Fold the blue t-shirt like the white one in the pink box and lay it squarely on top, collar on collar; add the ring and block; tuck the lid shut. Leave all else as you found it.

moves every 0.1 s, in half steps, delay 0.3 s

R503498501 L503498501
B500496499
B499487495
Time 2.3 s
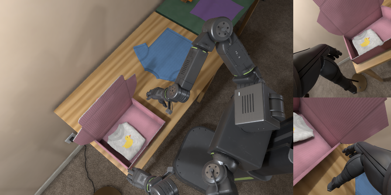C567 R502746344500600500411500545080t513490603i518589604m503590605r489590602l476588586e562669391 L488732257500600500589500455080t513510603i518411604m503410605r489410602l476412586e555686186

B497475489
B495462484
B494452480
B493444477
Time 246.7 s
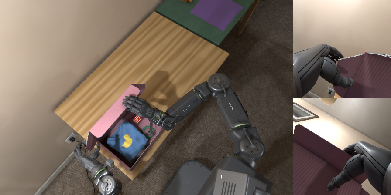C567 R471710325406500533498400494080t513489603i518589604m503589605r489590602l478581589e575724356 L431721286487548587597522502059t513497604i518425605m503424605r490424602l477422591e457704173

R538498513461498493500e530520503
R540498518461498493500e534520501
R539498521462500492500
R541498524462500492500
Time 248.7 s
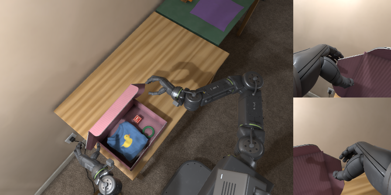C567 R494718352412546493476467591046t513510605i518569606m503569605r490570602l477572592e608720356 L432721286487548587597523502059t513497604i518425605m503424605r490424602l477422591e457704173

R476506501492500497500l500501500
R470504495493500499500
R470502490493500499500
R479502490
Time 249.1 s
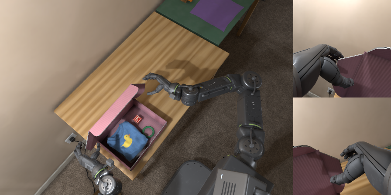C567 R490719354413547490475475594059t513503605i518575606m503576605r490576602l477577591e605721357 L432721286487548587597522502059t513497604i518425605m503424605r490424602l477422591e457704173

R490500494
hold
hold
R506500495 L507498496
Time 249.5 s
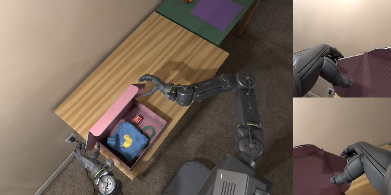C567 R486720352413548488475478594060t513503604i518575606m503576605r490576602l477577591e600721357 L431721286487548587597522502059t513497604i518425605m503424605r490424602l477422591e457704173

R510500493 L512498492
R513502491 L517498489
R515502490 L518498491
R513502489 L519498493
R511500490 L519498493500502500500
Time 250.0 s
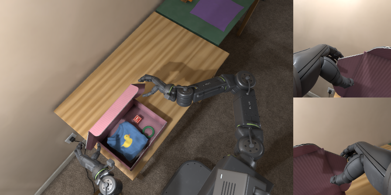C567 R487720352413548488475478594060t513503604i518575606m503576605r490576602l477577591e601722357 L433721285487548587597522502059t513497604i518425605m503424605r490424602l477422591e457704172

R509500491 L521500494
R509502491 L521500494
R508502489 L522500496
R507502487 L525500496
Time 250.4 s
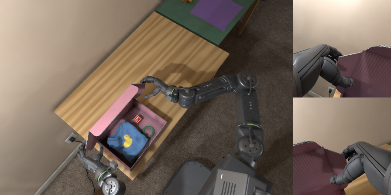C567 R489720350413547488475478594060t513503604i518575606m503576605r490576602l477577591e602722357 L436721284488548587597522502059t513497604i518425605m503424605r490424602l477422591e457704171

R506502486499498498500 L526502498499502498500e499494503
R506502481497494499500 L526502498498504496500e500492500
R507502479496494497500 L524502499498506496500e501492497
R506502477496492497500 L522502500498508496500
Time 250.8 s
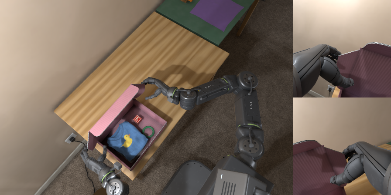C567 R490721348413548488475478594060t513503604i518575606m503576605r490576602l477577591e603722357 L440721283488548587598522501060t513497604i518424605m503424605r490424602l477422591e457704171

R504500478496492497500 L523500502498510496500
R504500476496490497500 L522500504499510494500i500502500
R503498479496490497500 L522500504499510494500
R501500479496490496500i500498499 L521500505497510495500
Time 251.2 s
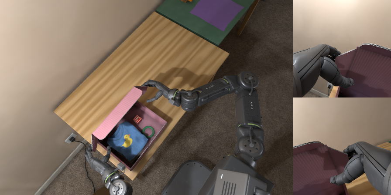C567 R491722345414549484471480594060t513503604i517576606m503576605r490576602l477577591e604721357 L444722283492549587598520497060t513497604i518423605m503424605r490424602l477422591e458703171

R497498481494490496500 L518498509498510496500
R495498480494490496500 L516498510497510495500i500503500
R491498482495490498500 L515498513499510494500
R491498482496492497500i501498501 L514498511497508495500
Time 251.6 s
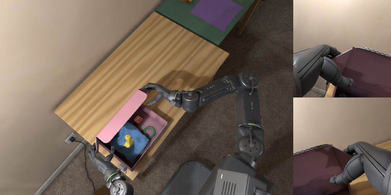C567 R491722341416550477465483592061t513503604i517577605m503576605r490576602l477577591e604721357 L448722284499550587598517491060t513497604i517423605m503424605r490424602l477422591e458703171

L511498508499506498500
R498498492499496498500 Li500502501
L504500500500502500500
Ri499501500
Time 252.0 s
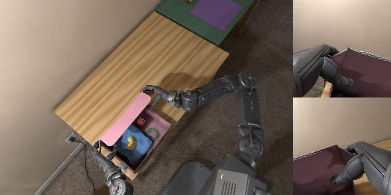C567 R489722338419550472460487591060t513503604i518576605m503576605r490576602l477577591e602720357 L450722286506551586598513486060t513497604i517425605m503424605r490424602l477422591e458702172

R502500499m501498500 Li501502500
hold
R500500500 L501498502
R494500505 L494500505
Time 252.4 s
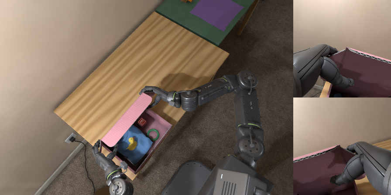C567 R489722337419551470459487590060t513503604i517576605m503576605r490576602l477577591e602720357 L451722287506551586598513485060t513497604i518425606m503424605r490424602l477422591e458702172

R486500512e487498502 L486500512i500501500
R479502517e485496501 L479502515e496496515
R478502518 L477502516i499501500
R478502518m499500500 L477500516
R479502515 L477502516i499500500
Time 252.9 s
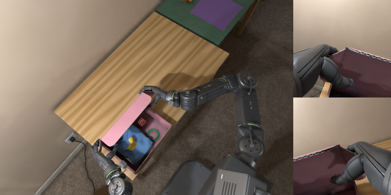C567 R487722339419551470459488590060t513503604i517576605m504575605r490576602l477577591e600720358 L449722288507551586598513485059t513497604i518425605m503424605r490424602l477422591e457702173

R477504516 L475502517
R476504519 L475502517i500499500
R475506517 L477504516
R475504517 L478504518
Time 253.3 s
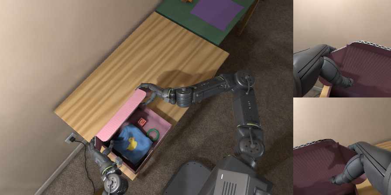C567 R483722342419551470459487590060t513503604i517576605m503575605r490576602l477577591e598720358 L445722291507551586598513485059t513497604i517425605m503424605r490424602l477422591e456702176

R473506518 L476506519
R473508518 L474508520
R473508518 L474508520
R473508518 L474508520e496500518
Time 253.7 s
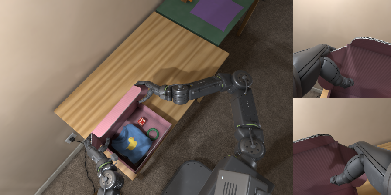C567 R480722345419551471459487590060t513503604i517576605m503575605r490576602l477577591e594721358 L440722294506552585598514485060t513497604i517425605m503424605r490424602l477422591e455702179

R473508518 L476508519e496498520
R476506519 L478504518
R477506516i500499500 L478504518
R477506516 L478506518
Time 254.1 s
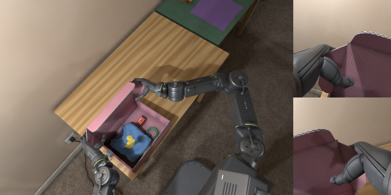C567 R475723349419552471459487590060t513503604i517577605m503575605r490576602l477577591e591721358 L435723298506552585598513485060t513497604i518424605m503424605r490424602l477422591e455701182

R483506511i500498500 L487506513
L495504507
hold
Li500501500
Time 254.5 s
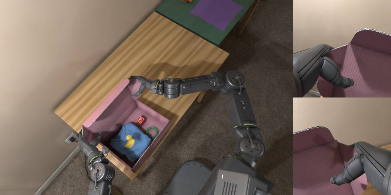C567 R471723353419551471459487590060t513503604i517576605m503575605r490576602l477577591e588721358 L431723301506552585598513485060t513497604i518424605m503424605r490424602l477422591e454701185

hold
L503504501
R504504494i501499501 L507504496
R508504489 L513504494
R512504487 L515504490
R512506487i500499500e512498501 L515504490
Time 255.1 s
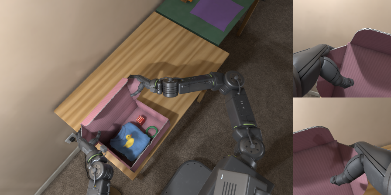C567 R470723353419551471459487590060t513503604i517576605m503575605r490576602l477577591e588721358 L431723301506551586598513485060t513497604i518424605m503424605r490424602l477422591e454701185

R512506487 L515504490i500501500
R512506487 L513504491
R511506486i499499500 L514504493
R511506486 L514504493
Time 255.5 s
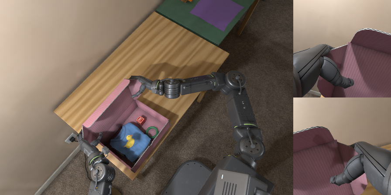C567 R473723351419551471459487590060t513503604i518576606m503575605r490576602l477577591e590721358 L433723299506552585598513485060t513497604i518424605m503424605r490424602l477422591e455702183

R510506488 L513506491
R510506488 L513506491
R508508489 L512506492
R508508489 L513506494
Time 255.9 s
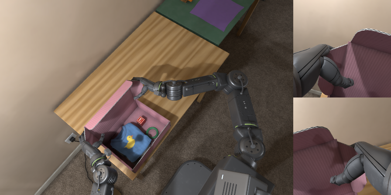C567 R475723349419551471459487590060t513503604i518576606m503575605r490576602l477577591e592721358 L436723297506551586598513485060t513497604i518425605m503424605r490424602l477422591e455702181

R508508489i499499499 L511506495
R506508490 L511506495
R506508490i500498500 L511506495
R506508490 L511506495
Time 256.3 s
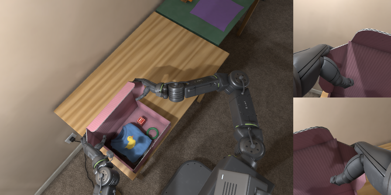C567 R477723348419551471459487590060t513503604i518576605m503575605r490576602l477577591e593721358 L438724296506551586598514485060t513497604i518425605m503424605r490424602l477422591e455703180

R508506489 L510506493
R508506489498500501500 L510506493e502498495
R511506490497500504500 L511504490505500497500i500500501
R512504492496498506500i500497500 L512504487507502496500
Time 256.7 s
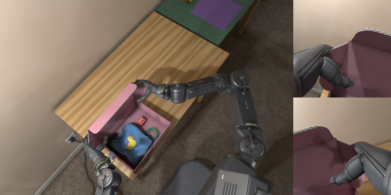C567 R479724346419551471459487590060t513503604i518577605m503575605r490576602l477577591e595721358 L439724295506551586598514485060t513497604i518425605m503424605r490424602l477422591e455703179

R515504495495498507500 L509502482510502497500
R518502496493498508500 L505502479510502497500
R520500499494500510500 L503500479510500497500
R520498504494500510500i499499501 L498498479512500496500
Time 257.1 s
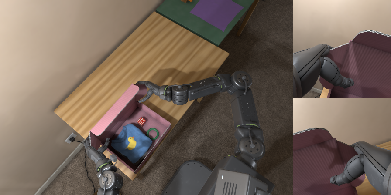C567 R481724345418549470459487590059t513503604i518575605m503575605r490576602l477577591e598722358 L441724292507549587598513485060t513497604i518424606m503424605r490424602l477422591e456704176

R521496510494500514500i499500501 L495494480514502497500i500500499
R521494512493500517500i500501500 L493492481519502497500
R521494516491500518500 L490494480521502496500
R521494516489500519500i501501500 L488494481521502496500
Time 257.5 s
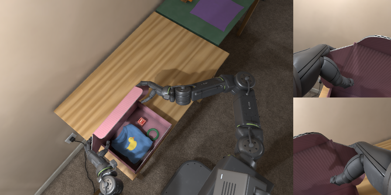C567 R484724346416544469460488591059t513503604i517574606m503575605r490576602l477577591e602723357 L441724290508544590598512486060t513497604i518425606m503424605r490424602l477422591e457707171

R523494520489498519500i500501500 L485492479521502496500
R524492521492498520500 L485492479521504496500
R526490525492500520500 L482490478522502496500
R524490526491500518500 L482492478520502495500
